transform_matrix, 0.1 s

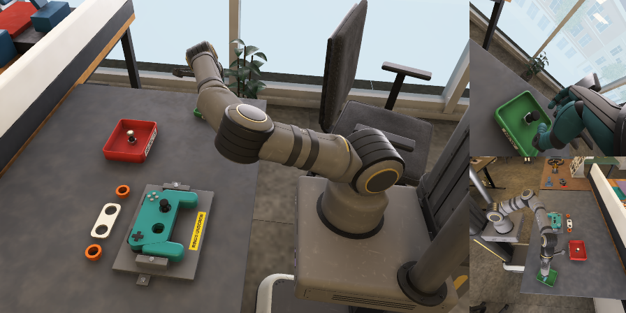R 426 -342 946, 0 0 -100, -22 -98 0, 19, tips 13 17 90, 14 61 92, 5 36 62. Base. Camera 263 524 1560, 8 -71 -70, -99 -13 1
matrix: 0.976 -0.216 -0.003 0.426 -0.216 -0.976 0.000 -0.342 -0.003 0.001 -1.000 0.946; gripper: 0.019; thumb: 0.013 0.017 0.090; index: 0.014 0.061 0.092; middle: 0.005 0.036 0.062
base: 0.000 0.000 0.000

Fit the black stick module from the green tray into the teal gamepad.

matrix: 0.967 -0.256 0.001 0.424 -0.256 -0.967 0.000 -0.344 0.001 0.000 -1.000 0.944; thumb: 0.014 0.017 0.090
